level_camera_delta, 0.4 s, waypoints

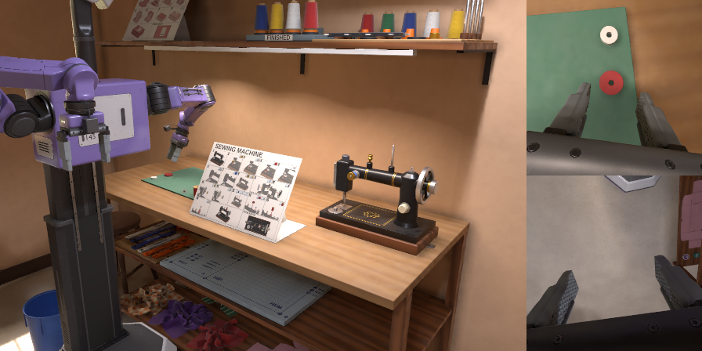R -446 291 1082, 0 100 0, 63 0 78, 94. L -449 550 2116, -36 91 -22, -50 1 86, 57. Base. Camera 1445, 0 29 96, 100 -1 0

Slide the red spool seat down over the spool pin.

R500500500 L479555483501503501500 B500500500
